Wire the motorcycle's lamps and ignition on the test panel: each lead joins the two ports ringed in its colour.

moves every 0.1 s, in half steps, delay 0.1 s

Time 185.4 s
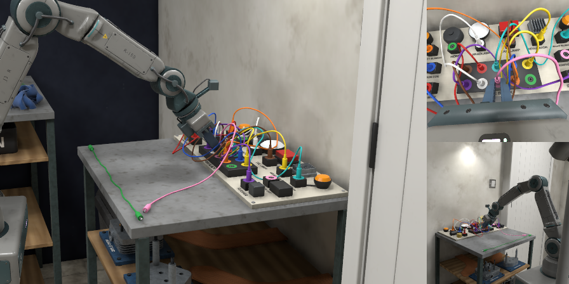C517 R507640685555581522536501407011e405548641

R500528500
R500524500
hold
hold
hold
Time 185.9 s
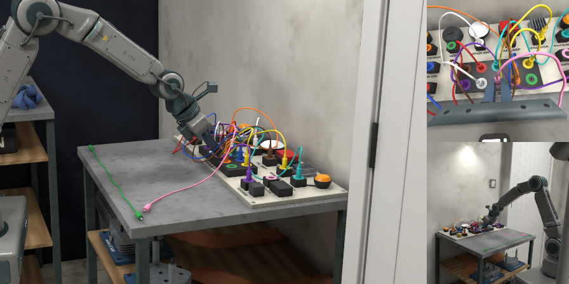C517 R507641685556580522537500407011e406548641

hold
hold
R500512500
R500504500
R500500500
R500498500499500503510
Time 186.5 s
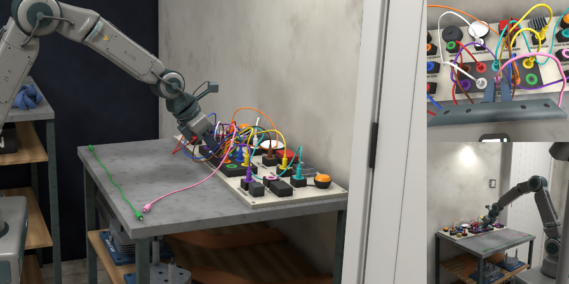C517 R507641685554581522536501407011e406548641

R500498500500500500508
R500498500500500500500
hold
hold
hold
R497498499
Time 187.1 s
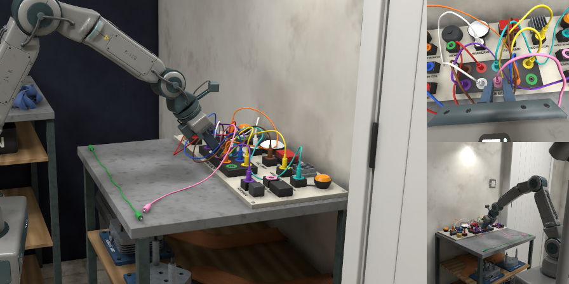C517 R507641685554581522536500407018e406548641

R491488496
R480472492
R468454485
R456438480
R443420469
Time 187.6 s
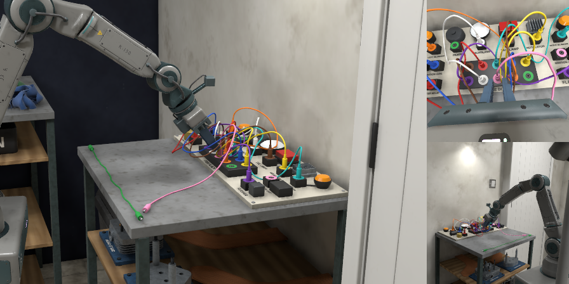C517 R503636683554581522537500407019e401545639

R434408455497498504500
R428412436491490518500
R429428420484478535500
R441462404473464552500
R455492391463456564500
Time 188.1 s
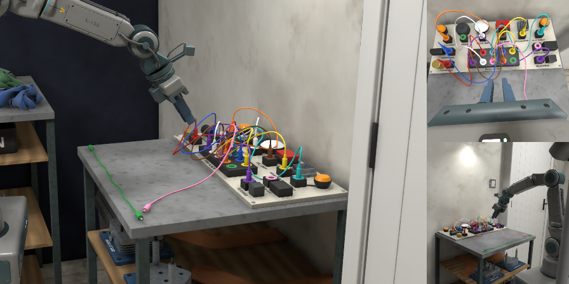C517 R487615670543588520543500410019e381539631

R464520386454452567500
R466530387448452565500
R465534390441450560500
R469538392435450554500
R470542394432452547500
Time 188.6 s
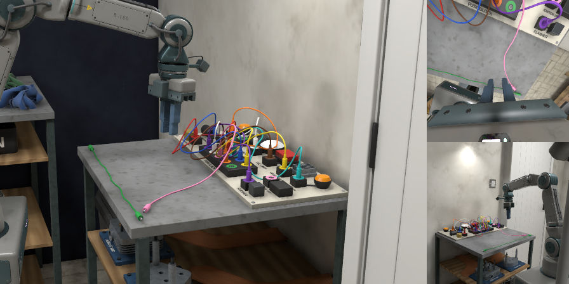C517 R477618643490599488576500435019e398544631

R470546398429452541500
R473554404428452535500
R475560412431456527500
R479566430452470516500
R484566447474482507500
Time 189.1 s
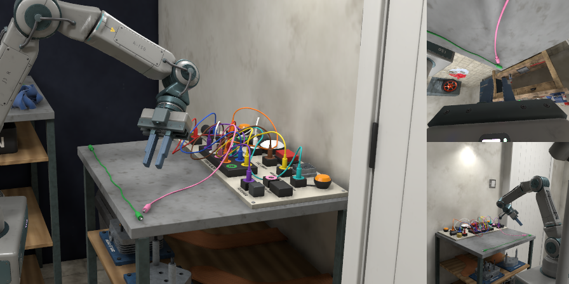C517 R469630618478567429596500471019e408548636

R492556468490492503500
R497540486
R500524496
hold
hold
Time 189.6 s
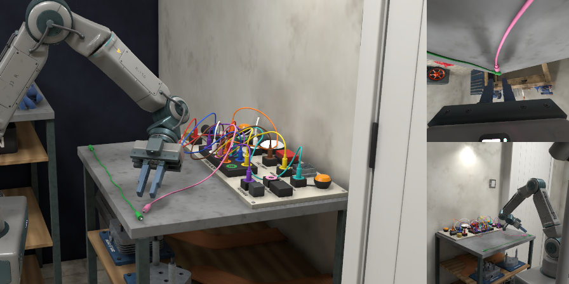C517 R467643610482557420598500478019e413551637

hold
hold
R502510504
R501520506
R503530505
R501530502
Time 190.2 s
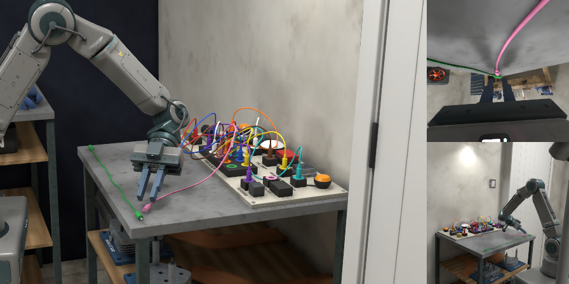C517 R467645611482557420598500478019e414552638

R500524500
R500516500
hold
hold
hold
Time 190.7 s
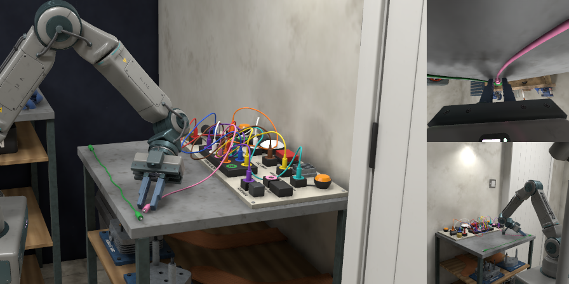C517 R467650611482557420598500478019e417554639

R500500500500500500482
hold
hold
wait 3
R502486504
R506468508
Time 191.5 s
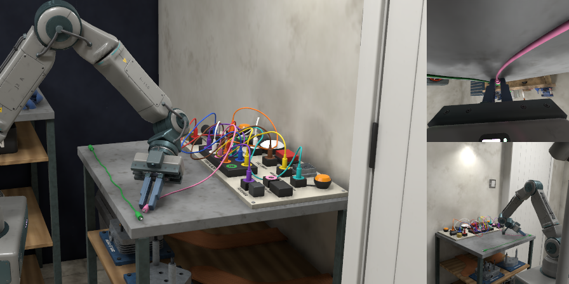C517 R467650611482557420598500478011e417554639

R514446513502500499500
R522430520505500497500
R539414527526500493500
R555408532550500488500
R577412535573502485500
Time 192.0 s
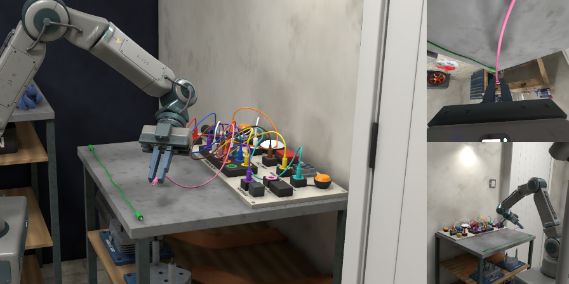C517 R474633616484567427598500479011e411550637

R595422541585502481500
R611436544590504478500
R619450547591506475500
R623466551591510475500
R624478557590514474500
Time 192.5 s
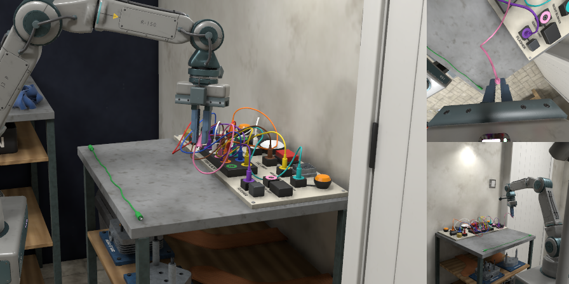C517 R502615629500600500597500474011e414552623

R625498564589516472500
R623518564583516473500e561558430
R613550557560516480500
R593576544532514488500
R564586537513510495500
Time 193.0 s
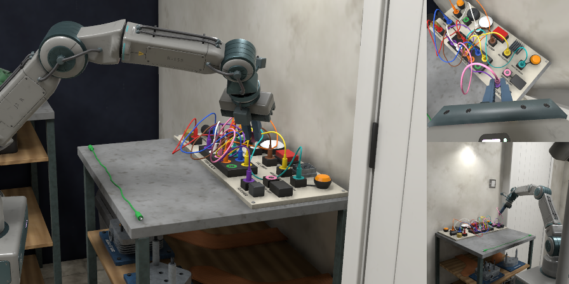C517 R531621643521582553593501462011e430566610

R541582524
R526564511
R514546506
R506524503
R501510502
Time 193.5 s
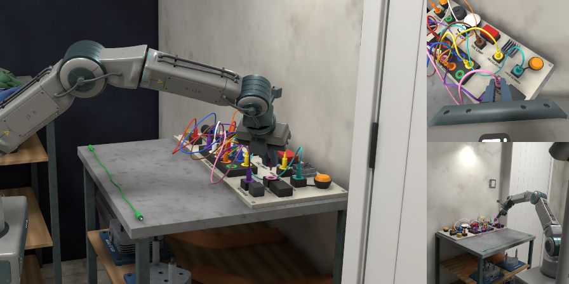C517 R537635646522581554592502460011e437573611

hold
hold
hold
hold
R501508502499500498500
R501516502
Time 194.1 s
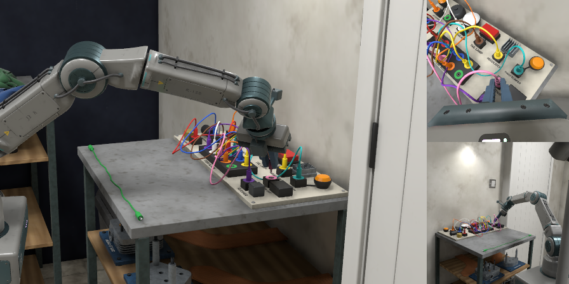C517 R537636646522581554592502460011e437573611

R501518502499500498500
R502518499
R500518500
R500522500
R500526500
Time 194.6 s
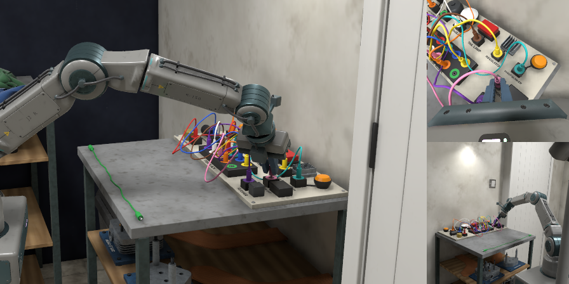C517 R538640647524581554592500460011e438574610

R500532500
R500534500
R500536500
hold
hold
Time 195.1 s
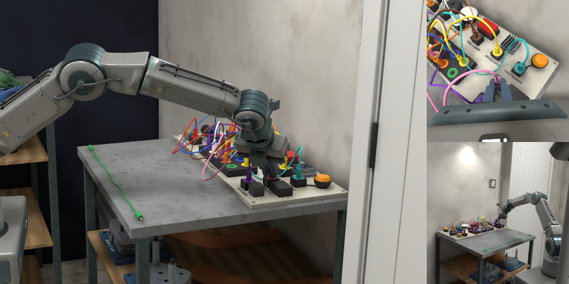C517 R538641647525580555592499460011e438574609

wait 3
R500516500
R498506501
R498502501
R498498501496500502510
R498498501498500501507
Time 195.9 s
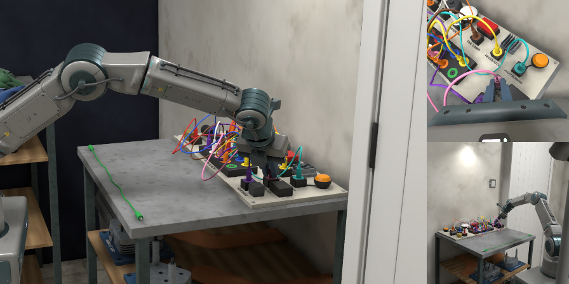C517 R538641647524581554592500460011e438574610

hold
hold
R501498497
R496488493
R491472482
